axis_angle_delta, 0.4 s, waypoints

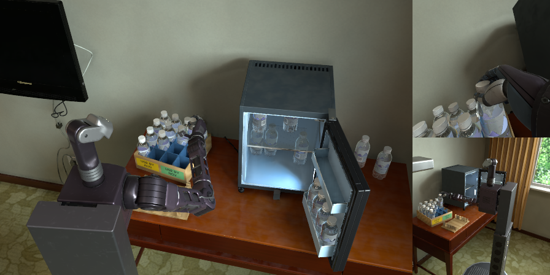R 687 -196 232, 73 59 -35, 68 -62 39, 11, tips 14 34 104, 20 60 104, 5 54 104, -8 36 47, -18 35 43. Base. Camera -762 -452 1425, 75 10 -66, 10 -99 -3

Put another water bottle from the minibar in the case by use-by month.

position: 0.6 -0.1 -4.8; rotation: -0.39 0.92 0.00 2.4; gripper: 0.0; thumb: 0.2 1.2 -0.4; index: 0.0 -0.4 -0.1; middle: 0.0 -0.6 -0.2; ring: 0.0 0.0 0.0; little: 0.0 0.0 0.0
base: 0.0 0.0 0.0
